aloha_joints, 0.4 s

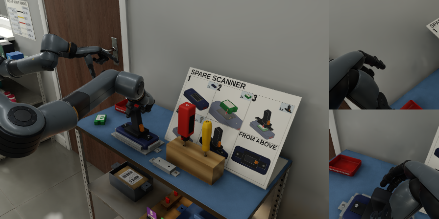R joints 38 46 -46 97 67 -48 27, 608 -72 125, -19 40 -90, 91 42 0, 52, tips 17 13 123, 27 81 125, 6 81 125, -13 40 67. L joints 6 37 -35 129 -19 -68 68, 550 149 233, 50 -9 -86, -86 -19 -48, 71, tips 17 13 122, 29 -105 123, 6 -43 75, -13 -40 66. Torso joints 715. Base. Camera 347 -958 610, 35 82 -46, 92 -39 0
[0.106, 0.644, -0.613, 2.258, -0.335, -1.181, 1.191, 0.74, 0.017, 0.013, 0.122, 0.029, -0.105, 0.123, 0.006, -0.043, 0.075, -0.013, -0.040, 0.066, 0.657, 0.806, -0.808, 1.699, 1.171, -0.831, 0.477, 0.54, 0.017, 0.013, 0.123, 0.027, 0.081, 0.125, 0.006, 0.081, 0.125, -0.013, 0.040, 0.067, 0.715, 0.000, 0.000, 0.000]

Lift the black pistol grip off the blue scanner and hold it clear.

[0.106, 0.644, -0.613, 2.258, -0.335, -1.181, 1.191, 0.73, 0.018, 0.013, 0.122, 0.029, -0.105, 0.123, 0.006, -0.043, 0.075, -0.013, -0.041, 0.067, 0.648, 0.794, -0.816, 1.681, 1.162, -0.815, 0.464, 0.40, 0.017, 0.019, 0.123, 0.026, 0.073, 0.125, 0.006, 0.072, 0.125, -0.013, 0.040, 0.067, 0.715, 0.000, 0.000, 0.000]
